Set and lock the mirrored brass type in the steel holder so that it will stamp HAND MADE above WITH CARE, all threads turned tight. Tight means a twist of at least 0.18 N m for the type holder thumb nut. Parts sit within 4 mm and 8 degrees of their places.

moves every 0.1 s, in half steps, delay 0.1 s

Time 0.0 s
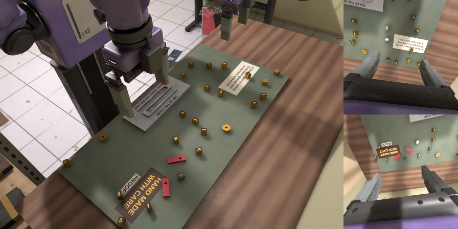C549 R480589339500600500560500580094e406527380 L536612430500600500560500580094e481525484

hold
B496500497
B489500490
B484500485
B487500488
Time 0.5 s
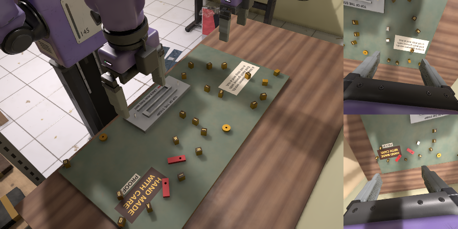C549 R476589340500600500561500579094e404527381 L534613429500600500561500579094e479525484

hold
hold
hold
B500500500
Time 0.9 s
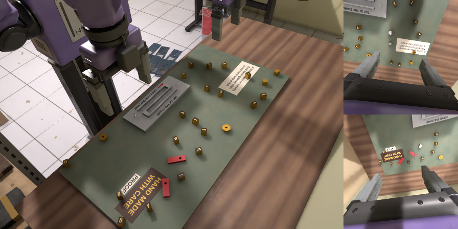C549 R471589340500600500562500578094e399527383 L531612429500600500562500578094e477525485

L500504507500494500500e505500504
L499514522502482499500e515502514
L509538539504466500500e532506525
L519564554507450500500e547512539
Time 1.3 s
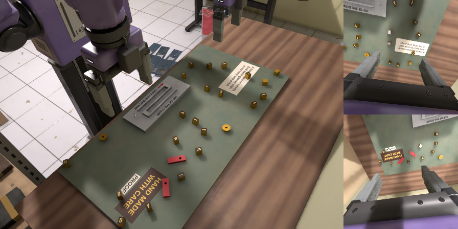C549 R471588340500600500562500578094e399527383 L531613430500600500558499581094e478525485

L520584567506436499500e562518552
L513596576506426499500e569526563
L503600575502422496500e573532570
L494600567500424496500e572538573
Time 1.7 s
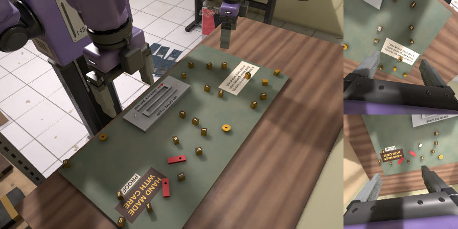C549 R471589340500600500562500578094e399527383 L534626441500600504528496596094e486527492

L488594554498428497500e566540570
L484582540495438499500e556540565
R500500500 L482566528493448500500e544536553
L484546517493464500500e529526541
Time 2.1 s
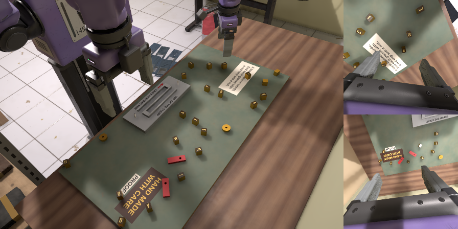C549 R471589340500600500562500578094e399527383 L533641449500600503490497600094e497533503

L489526509495478499500e517516525
L495512503e507508512
Le503502505
L500500500500498500500
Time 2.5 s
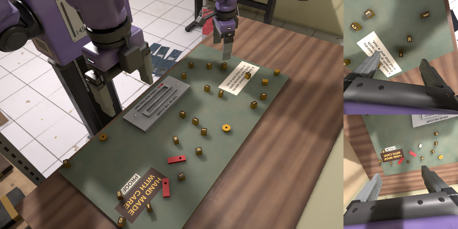C549 R471589340500600500562500578094e399527383 L531645451500600500478500598094e501537508

L500500500
hold
R500500500500500500460 L500500500500500500460
R509514506500496500460 L505520504500492500460
R523538519500492500460 L512550509500478500460
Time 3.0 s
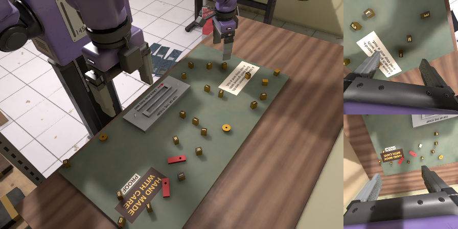C549 R471589340500600500562500578079e399527383 L531645451500600500477500597079e501537508

R545574536500486500460 L519574512500466500460
R565610554500478500468 L523584514503462501468e527534460
R580634566500474500500 L521568511502470499500e522530468
R586646572500470500500 L514544508500482500500e515520482
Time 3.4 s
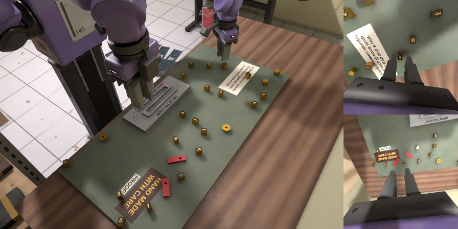C549 R478600346500600500556500583022e403529383 L534656452500600500461500592022e504540503

R588648575500470500500 L505520504e506508491
R588650575499470498500 Le502502496
R590650574501470497500
R590652574501470497500
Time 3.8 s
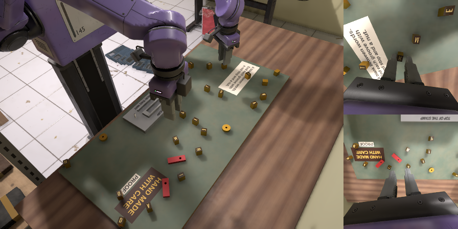C549 R492623357499600500542501591022e417537384 L535660453500600500456500590022e505542501

R590652574501468497500
R588652575499468498500
R574638565499472498500
R555614548499478498500e549602503
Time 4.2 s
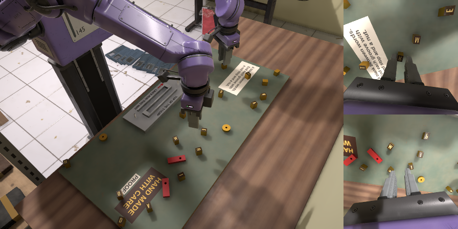C549 R506647368499600500526500597022e431553385 L535660453500600500457500590022e505542501

R534578529501486497500
R517544513
hold
hold
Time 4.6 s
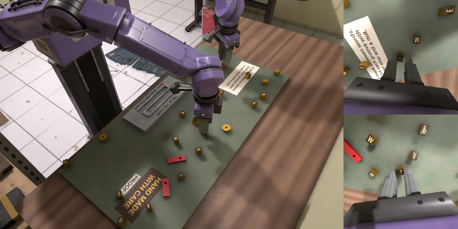C549 R511659373500600500518500598022e437566386 L535660453500600500457500590022e505542501

hold
hold
R500508500500506500500
R499516498498512501500
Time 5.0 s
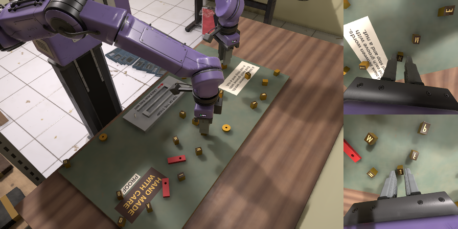C549 R512660373500600500518500598022e437567385 L535660453500600500457500590022e505542501

R500526500498512501500
R500532500
R500526500
hold
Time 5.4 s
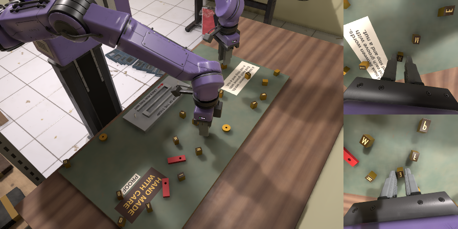C549 R512664373500600500524501597022e438569386 L535660453500600500457500590022e505542501

hold
hold
hold
R500500500500500500484
hold
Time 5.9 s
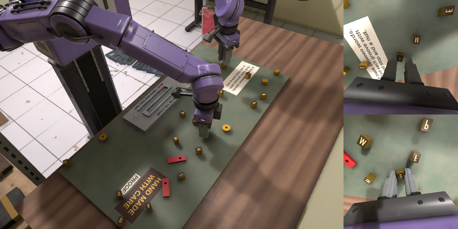C549 R512665373500600499524501597022e439570386 L535660453500600500457500590022e505542501

hold
hold
R500484500
R500456500
R495438508500488500500
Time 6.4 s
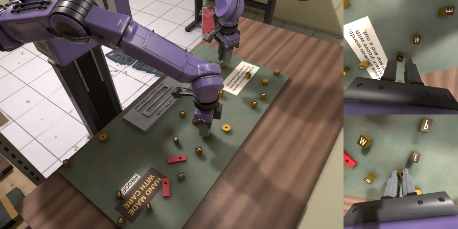C549 R512664373500600499524501597013e439570386 L535660453500600500457500590022e505542501

R485438518501464502500
R472450538500434504500
R458464554501406506500
R450474568500388507500
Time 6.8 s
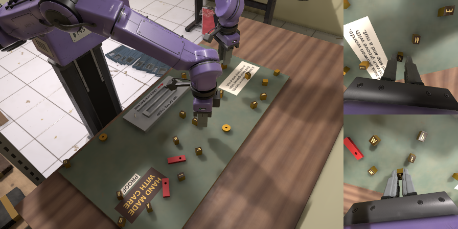C549 R509655376499600499503501600013e436563386 L535660453500600500457500590022e505542501

R445484575500380507500
R443490579497376507500e474456495
R443496579497374507500
R442498577496374505500
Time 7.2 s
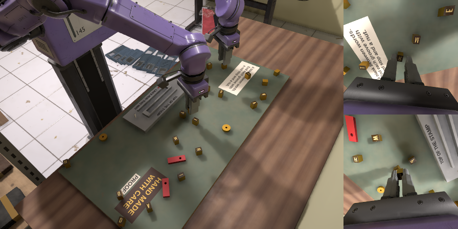C549 R501653388497600497443501582013e432554386 L535660453500600500457500590022e505543501

R443498579496374505500
R443498579493374504500
R444498578492374502500
R444500578494374501500e482480490
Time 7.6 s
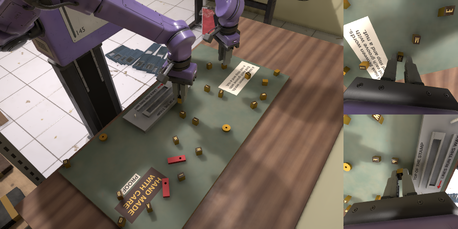C549 R492653400498600492404500527013e428549386 L535660453500600500457500590022e505543501

R447500579493376500500e483484487
R445502580495376499500
R448502580493376497500
R453506573496386498500
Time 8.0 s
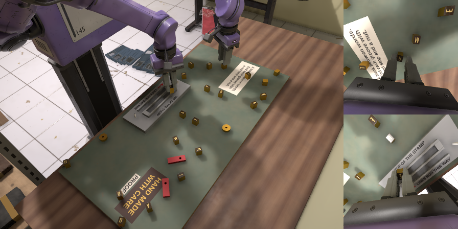C549 R484653412505599489408500461013e425546384 L535660453500600500457500590022e505542501

R463510558496408498500
R474510539499438498500
R487508522499466498500
R494504509500484500500
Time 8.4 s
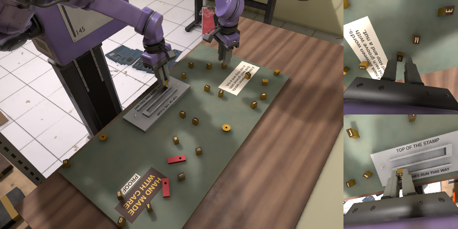C549 R478654421511599491437500422013e424546383 L535660453500600500457500590022e505542501

hold
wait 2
R500500500
R500508500 L499502498
R501520497 L499510498500502500500
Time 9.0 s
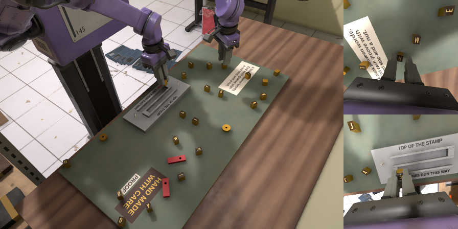C549 R478654422512599491441500419013e424546382 L535660453500600500457500590022e505542501

R501526497 L501520497
R501526497 L501530497
R500518500 L501530497
R497510502
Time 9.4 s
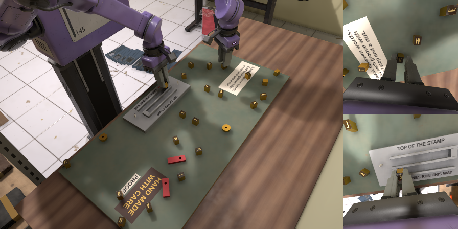C549 R478658422512599491441500420013e426547383 L535662453500600500457500590022e506544500

R495506503501500502500
R497506502506500506500
R500508500511500514500
R502512499515500521500
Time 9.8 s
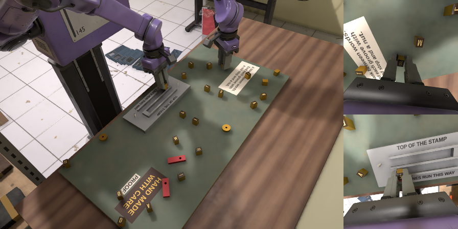C549 R477659422511599492441500420013e427548383 L535665453500600500457500590022e507545498

R501512497515500521500
hold
hold
R500502500
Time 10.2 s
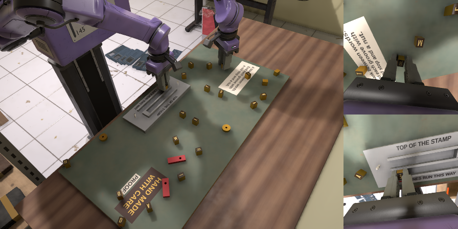C549 R478661422501600499441500420013e428554378 L535665453500600500457500590022e507545498

hold
hold
R500500500
R500500500500500500510 L500500500500500500484
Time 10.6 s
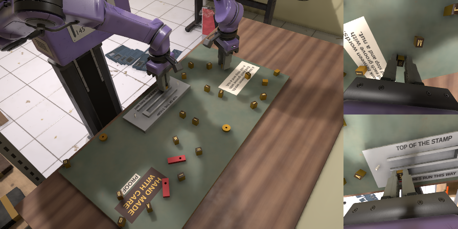C549 R478661422500600500440500420013e428555377 L535665453500600500457500590022e507545498

R500500500500500500506
hold
hold
R500494500e498504492 L500484500
R500484500e493498492 L500458500
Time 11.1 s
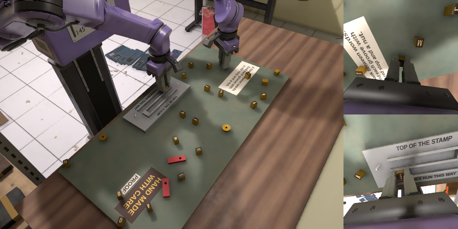C549 R478661422500600500440500420019e428555377 L535665453500600500457500590013e507545498

R499470498 L487438494502508499500
R497456499 L464434480502520496500e470462516
R498458480500504500500 L435446462501536495500
R497470448500508500500 L409462446503548493500
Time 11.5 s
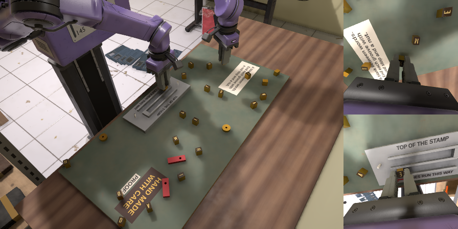C549 R478658421500600500440500420019e426554376 L533658452500600500460500592013e504541501

R495488407500516500500 L387478433503558493500
R493498369500522500500 L374488424502562492500e458472442
R492502344500526500500 L368494421500566493500e456478435
R492504332500528500500 L365496420499566491500e455482434
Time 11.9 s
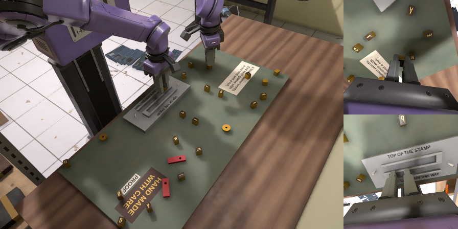C549 R477654410500600500435500424019e420552370 L518653442505600501488500599013e498535495

R491504328500528500500 L364498419498568492500e452486429
R490504326498528501500 L362500420498568492500e451492427
R490504326498528501500 L365502420498566492500e449496428
R490504326498530501500 L369504423498564492500e450502430
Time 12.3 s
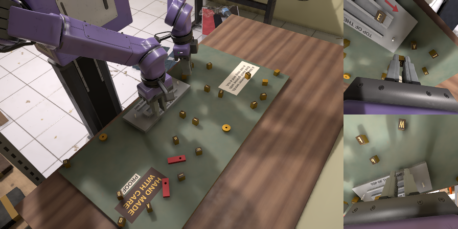C549 R476655384500600501425501434019e410554359 L497652430510599498524500597013e490532484

R490504326500530500500 L385506430496556493500
R490504326500530500500 L407512444495546496500
R490504326498528501500 L437512461496532498500
R490504326498528501500e475542471 L464510480
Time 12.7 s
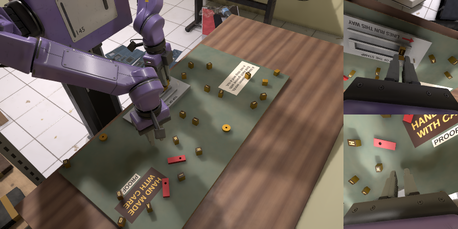C549 R474655357500600501415500447019e402558351 L478653419513599493553499585013e482533474

R491504328497528499500e486548473
R491506328497530499500
R491512346497528499500
R493522380498522501500
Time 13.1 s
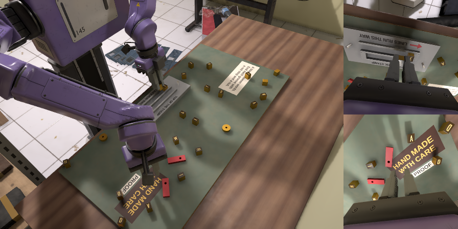C549 R473656330500600501408500461019e399565347 L474654416513599491559500580013e480534471

R496524423500514500500
hold
R501508486
hold
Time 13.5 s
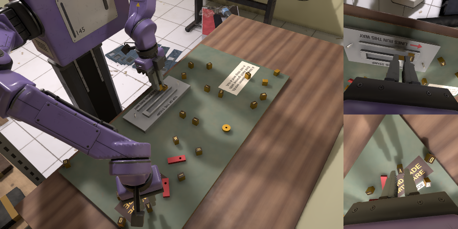C549 R472659314500600501405500470019e401572346 L474654416513599491559500580013e480534471

hold
hold
R501508502497496499503 L502512499
R500516504497492499500 L501522497500502500500
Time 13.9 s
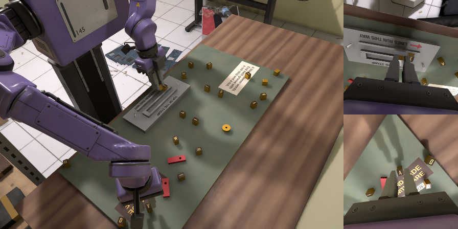C549 R472660313500600501404500470019e402573346 L474654416513599491559500580013e480534471

R500526504 L500526500
R499532503500494500500 L500522500
R501526502 L498514501
L497508502
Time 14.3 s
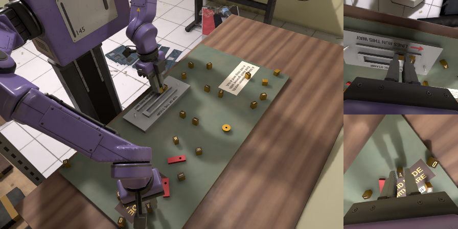C549 R472663314500600500406500467022e402574346 L474658416513599491560500580013e479535468

R500506500 L497506502503500505500
L498506501506500510500
L502510499513500518500
L502514499516500523500
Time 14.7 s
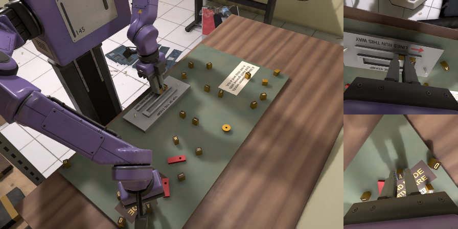C549 R472665314500600500406500467022e402575346 L473659416510599493560500580013e481536467

L502512499513500518500
hold
hold
hold
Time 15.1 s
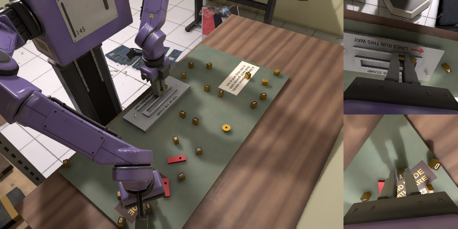C549 R472665314500600500406500467022e402575346 L474661416501600500560500580013e490542468

hold
hold
R501500502500500500484 L501500502500500500510
L501500502500500500506
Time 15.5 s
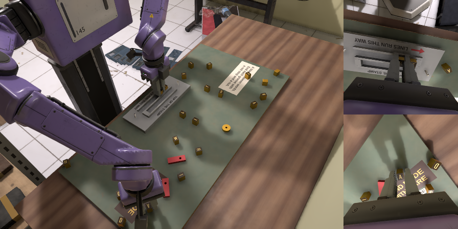C549 R472665314500600500406500467021e402575346 L474661416501600500560500580013e490542468

hold
L500500500
R500494500 L500498500
R500470500 L499488498e507500508
R500444504 L499476498
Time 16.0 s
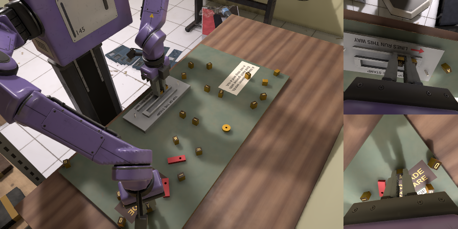C549 R472665314500600500406500467013e402575346 L474661416501600500560500580019e490542468

R500432531499494498500 L498462501
R498436567497488499500 L505456501500504500500
R496452610496480498500e464438506 L533464501500522500500
R494470641495474499500e471440510 L571480497500548500500
